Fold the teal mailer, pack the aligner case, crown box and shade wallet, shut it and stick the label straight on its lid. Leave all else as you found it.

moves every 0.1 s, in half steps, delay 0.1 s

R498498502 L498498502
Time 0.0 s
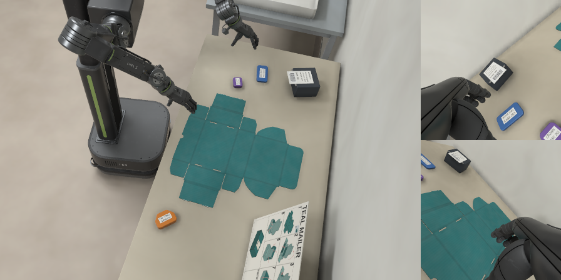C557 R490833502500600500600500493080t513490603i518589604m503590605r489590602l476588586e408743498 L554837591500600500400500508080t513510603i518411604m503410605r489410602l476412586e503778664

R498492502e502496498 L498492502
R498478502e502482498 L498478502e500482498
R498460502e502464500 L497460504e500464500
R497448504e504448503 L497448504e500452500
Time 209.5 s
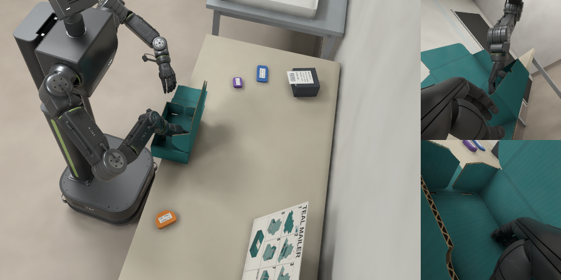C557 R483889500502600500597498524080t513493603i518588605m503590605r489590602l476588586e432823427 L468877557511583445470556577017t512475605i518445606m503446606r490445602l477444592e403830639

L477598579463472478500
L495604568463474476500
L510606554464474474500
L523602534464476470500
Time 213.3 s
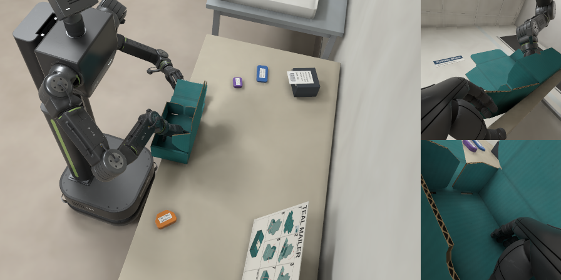C557 R483889500502600500597498524080t513491603i518588605m503590605r489590602l476588586e432823427 L480891572542551425475586545024t513479604i518442605m503442605r489441602l477440592e396852612

L507418479511522506500t500507500i500493500m500490500r500494500l500493500
L507420471513526506500t500502500i500499500m500495500r500498500l500498500
L506422462517528507500t500506500i500494500m500491500r500494500l500494500e534462564
L507426457519528507500t500502500i500498500m500496500r500498500l500499500e546458566
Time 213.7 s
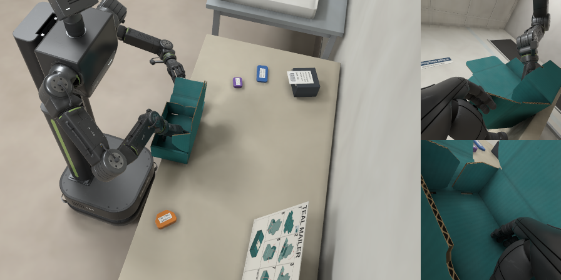C557 R483889500502600500597498524080t513492603i518588605m503590605r489590602l476588586e432823427 L480878568530558424478581554035t513484604i518437605m503434605r489437602l477435592e396846621

L507430453521528505500t500507500i500494500m500491500r500494500l500495500e556458566
L506438448521528505500t500502500i500498500m500496500r500498500l500498500e568458559
L504444446524528504500t500507500i500494500m500491499r500493500l500493500
L505450444526526504500t500502500i500498500m500497500r500498500l500497500
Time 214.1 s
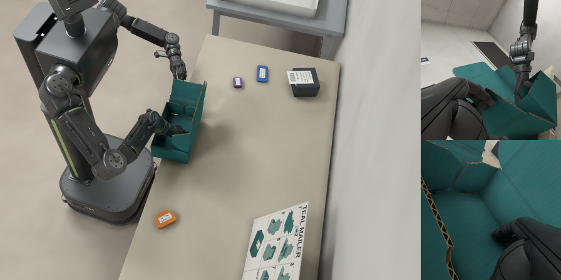C557 R483889500502600500597498524080t513492603i518588605m503590605r489590602l476588586e432823427 L481867561516568429485573566046t512489604i518433605m503428605r489432602l477430592e405839631

L503456442528526504500t500507500i500493500m500492500r500493500l500495499
L504462438528526502500t500502500i500498500m500497500r500499500l500499500
Rt500502500 L503466430530526503500t500507500i500494500m501492500r500494500l500495498
L504472424530528501500t500502500i500499500m501497500r500499500l500499500
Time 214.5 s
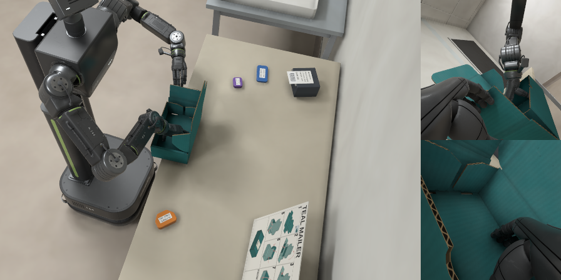C557 R483889500502600500597498524080t513492603i518588605m503590605r489590602l476588586e432823427 L482861551505579439494562579056t512494604i518427605m503422605r489427602l477425592e420832639

L504480422535528499500t500507500i500494500m501493500r500493500l500495498
L504490426537526498500t500502500i500498500m500498500r500498500l500497499
L507500432539524496500t500505500i500495500m500494500r500495500l500495498
L508510438541522494500m499496500
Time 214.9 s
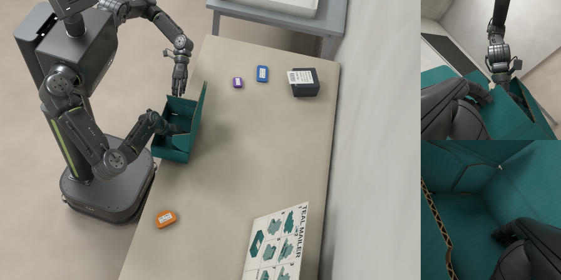C557 R483889500502600500597498524080t513492603i518588605m503590605r489590602l476588586e432823427 L482858539496589455507545589066t512499604i518423605m504418605r489422602l477421590e440828638

L510516449542518492500
L510522459544514493500
L512530474546510491500m499498500
L512538488546506491500m499500500
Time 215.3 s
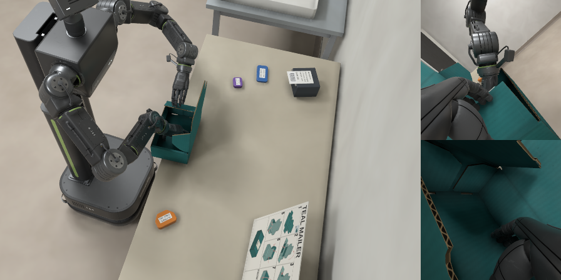C557 R483889500502600500597498524080t513492603i518588605m503590605r489590602l476588586e432823427 L483861532495597477518523596072t512502604i518420605m504415605r489419602l477419589e454832628

L511534498536502491500
Lm500503501
hold
Lm500504501
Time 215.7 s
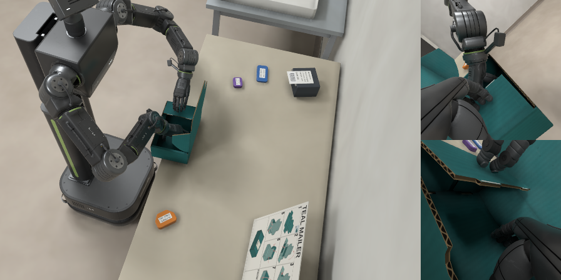C557 R483889500502600500597498524080t513492603i518588605m504590605r489590602l476588586e432823427 L485866532499600496520505598072t512502604i518420605m503415605r489419602l477419589e460833622

Lm500505501
hold
Lm500504500
Lm500504500
hold
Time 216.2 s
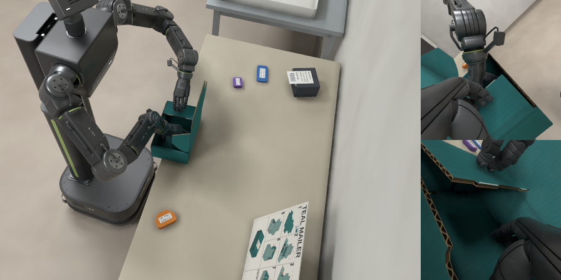C557 R483889500502600500597498524080t513492603i518588605m504590605r489590602l476588586e432823427 L485866532499600496520504598070t512502604i518420605m503418606r489419602l477419589e460833621

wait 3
Rt499501500
Lm500501500
hold
Lm501500500
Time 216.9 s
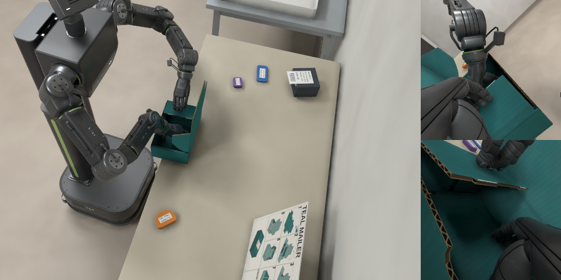C557 R483889500502600500597498524080t513492603i518588605m504590605r489590602l476588586e432823427 L485866532499600496520504598070t512502604i518420605m503420605r489419602l477419589e460833622

hold
hold
Rm500495501
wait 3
Rm501494502 Lm500500501
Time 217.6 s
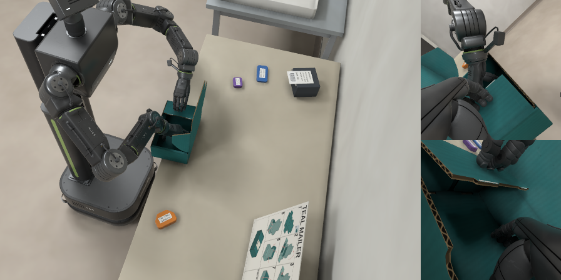C557 R483889500502600500597498524080t513492603i518588605m503590605r489590602l476588586e433823427 L485866532499600496520504598070t512502604i518420605m504420605r489419602l477419589e460833622

hold
hold
hold
Lm500500499
hold
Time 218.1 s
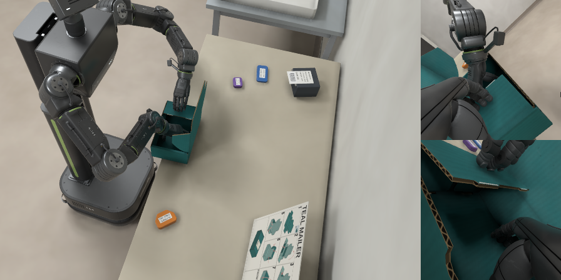C557 R483889500502600500597498524080t513492603i518588605m503590605r489590602l476588586e433823427 L485866532499600496520504598070t512502604i518420605m504419606r489419602l477419589e460833622

Rm501494503
hold
hold
Lm500501501
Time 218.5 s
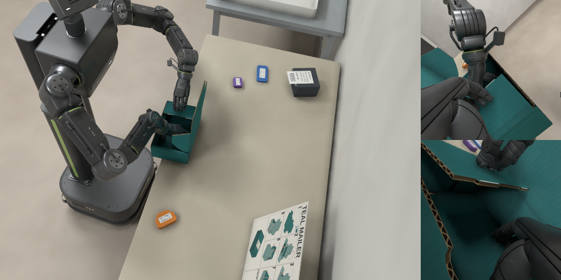C557 R483889500502600500597498524080t513493603i518588605m503590605r489590602l476588586e432823427 L485866532499600496520504598070t512502604i518420605m503419605r489419602l477419589e460833622

hold
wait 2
Rm501494501
Rt500501500
hold
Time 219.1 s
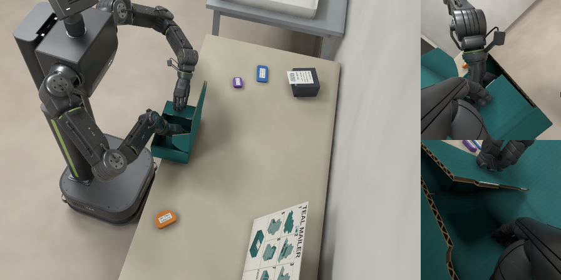C557 R483889500502600500597498524080t513493603i518588605m503590605r489590602l476588586e432823427 L485866532499600496520504598070t512502604i518420605m503419605r489419602l477419589e460833622

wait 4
Lm499502500
hold
hold
Rm502494502 Lm500501500
hold
Rt501501501
Rm501494502
hold
Rt500501500
hold
Lm500500501
hold
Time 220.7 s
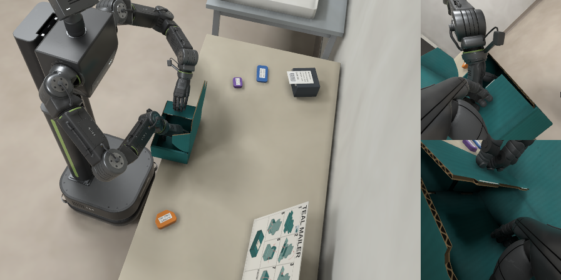C557 R483889500502600500597498524080t513493603i518588605m504590605r489590602l476588586e432823427 L485866532499600496520504598070t512502604i518420605m503420605r489419602l477419589e460833622

hold
Lm501500500
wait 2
L501510496494500501500t500499500i500501500r500503500l500502501
L503518494485500504500t501491501i500505501m500502500r500505500l500505502
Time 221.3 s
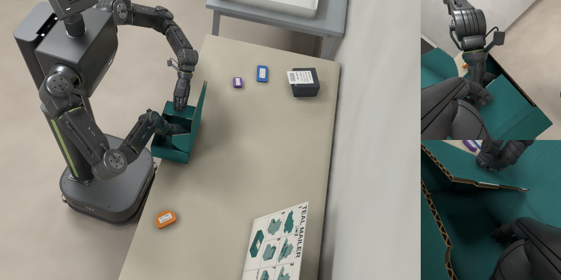C557 R483889500502600500597498524080t513493603i518588605m504590605r489590602l476588586e432823427 L485866532499600496520504598070t512502604i518420605m504419605r489419602l477419589e460833622

L503526492479500505500t501478500i499512501m500506500
L505528493477500504500t501474499i499514501m499507500r500504500l500504501
L506528491477500504500t502468494i499518499m500511500r500504500l500503501
L506530491479500503500t502472490i500521496m500515498r500506500l500505501
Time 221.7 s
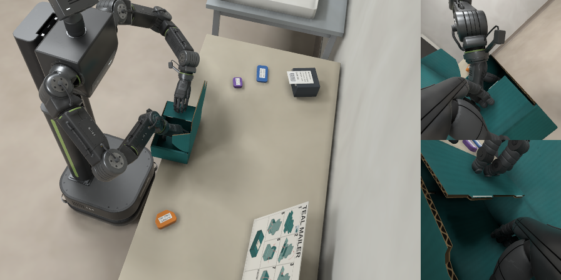C557 R483889500502600500597498524080t513493603i518588605m504590605r489590602l476588586e432823427 L486869531497599486520514597045t513484605i517429606m504424605r489424602l477424591e457835622

L504530490489500502500t499511500i501498499m500504500l500502500
Rm502495502 L502532488504500499500t498512500i501494499m500502500r500506500l500504500
L500528488517500497500t497516501i501490501
Rt501501500m503496502 L501522494525500494500t499503500i500500501m500503500r500502500l500502500
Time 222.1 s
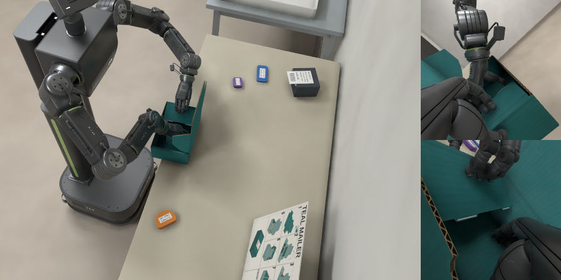C557 R483889500502600500597498524080t513493603i518588605m502589605r489590602l476588586e432823427 L486874530495598479520521596038t513485604i518435605m504433605r489430602l477428592e455837622

L500516500525500494500t500491500i500504500m500501500r500506500l500507500
L499514504523498494500t501488499i499506499r500506500l500507500
L501514504521498495500t501490499
Rt499500501 L501514506519500497500i500504500m500502500r500503500l500503500
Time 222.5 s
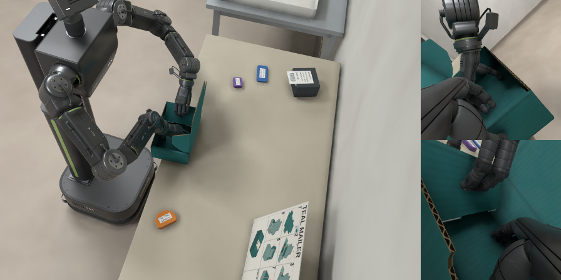C557 R483889500502600500597498524080t514493603i518588605m503589605r489590602l476588586e432823427 L487877530499600492520508598036t513483604i518435605m504434605r489437603l477435592e458837619

Rt499500500 L503512507512500498500i500504500r500502499
L503512507t500497500i500505500r500502499l500502500
Rt498500500 L507512509500500500500t500497500i500505500m500502500l500502500
Rm502496501 L509512509494500501500l500502500
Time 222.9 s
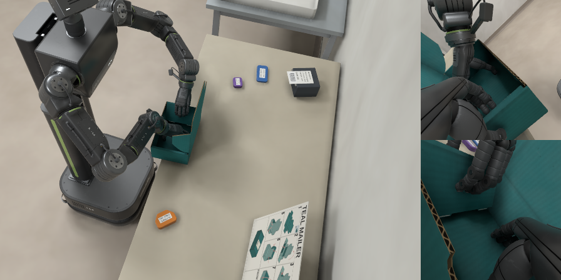C557 R483889500502600500597498524080t514493603i518588605m503589606r489590602l476588586e432823427 L487878531500600500520500598030t513479603i518437605m504435605r489439602l477438592e459837618

L509512509498500500500t500496500m500502500l500502500
L505510509504500499500i499504499m500502500l500502500
L503510507512500498500t500497499i499505499m500502500l500502500
L503508507517500497500t500497499m500502500l500502500
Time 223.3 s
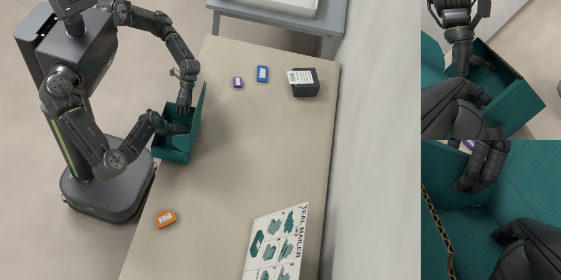C557 R483889500502600500597498524080t514493603i518588605m503589605r489590602l476588586e433823427 L488880532500600499520501598025t513476604i518439605m504437605r489439602l477440592e459837618

Li500505500m500502500l500502500
Rt498501500m502497502 L501504504t500497500i500506500m500502500
Lt500496499i500507499
Rt497501500 Lm500503500
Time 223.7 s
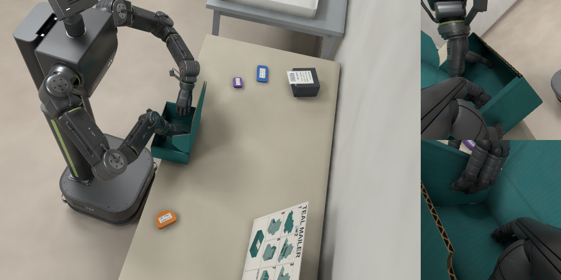C557 R483889500502600500597498524080t514494603i518588605m504590605r489590602l476588586e433823427 L488881532501600506520494598021t513473603i518439605m504438605r489439602l477442592e460837617

Rt497500499 Lt500497499
Lt500496499i500508499m500503499
Lt501495499
Lt501494498i499509498m500504499
